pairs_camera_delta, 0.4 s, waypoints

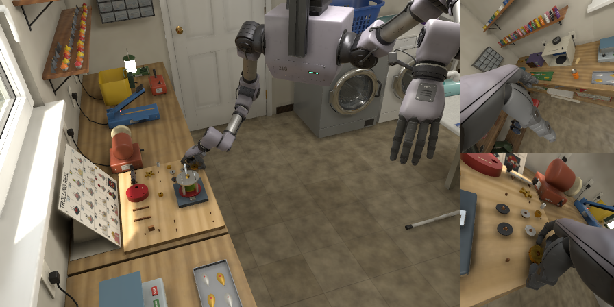R -173 71 1814, 5 80 59, -92 -19 34, 27, tips 16 17 108, 23 75 110, 5 44 74, -11 40 66, -27 38 60. L 381 -25 825, 7 81 59, 48 -54 69, 96, tips 15 12 123, 26 -105 124, 5 -106 125, -16 -106 122, -40 -102 103. Base. Camera 1127, -7 -81 -59

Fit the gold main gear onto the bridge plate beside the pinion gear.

R: position x=+0 y=+0 z=+0 grip=-10 thumb thumb_x=+0 thumb_y=+7 thumb_z=+0 index index_x=+0 index_y=-7 index_z=+0 middle middle_x=+0 middle_y=+1 middle_z=+0 ring ring_x=+0 ring_y=-1 ring_z=+0 little little_x=+0 little_y=+0 little_z=+0 | base forward=+0 left=+0 turn_left=+0.0
